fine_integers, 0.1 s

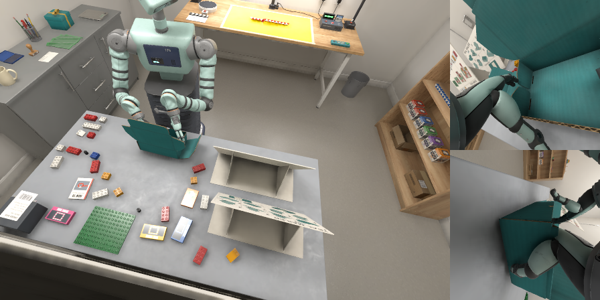R 500 -42 831, 68 -5 -73, 7 100 -1, 34, tips 12 15 104, 18 64 104, 4 59 104. L 473 119 858, 2 1 -100, -86 -51 -2, 81, tips 13 32 88, 18 -110 90, 4 -111 91. Base. Camera 1166 348 1741, -57 3 -82, -5 100 7
49971,-4237,83145,763,23921,-370,3429,1213,1469,10401,1809,6399,10398,392,5917,10363,47267,11897,85825,-27141,15448,-127,8060,1325,3152,8847,1801,-10983,8979,378,-11065,9097,0,0,0

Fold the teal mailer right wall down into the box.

49930,-4252,83157,769,23918,-290,1929,1713,3969,9801,1709,4799,10198,392,5517,10263,47247,11810,87270,-27009,15687,-116,8060,1264,3104,8835,1784,-11013,8938,386,-11084,9087,0,7,3
